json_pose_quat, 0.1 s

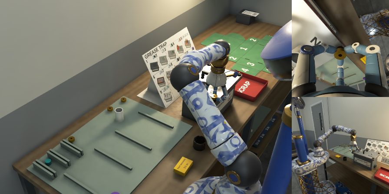R 359 -395 179, -1 0 -100, -38 92 0, 23, tips 0 -20 131, 17 9 131, -16 10 130. Base. Camera -134 732 1057, 50 -64 -59, -79 -61 -1
{"arm": {"position": [0.359, -0.395, 0.179], "rotation": [0.003, 0.196, -0.981, 0.001], "gripper": 0.023, "thumb": [0.000, -0.020, 0.131], "index": [0.017, 0.009, 0.131], "middle": [-0.016, 0.010, 0.130]}, "base": [0.000, 0.000, 0.000]}

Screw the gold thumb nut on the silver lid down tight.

{"arm": {"gripper": 0.008, "thumb": [0.000, -0.012, 0.125], "index": [0.002, 0.003, 0.120], "middle": [-0.004, 0.002, 0.122]}}
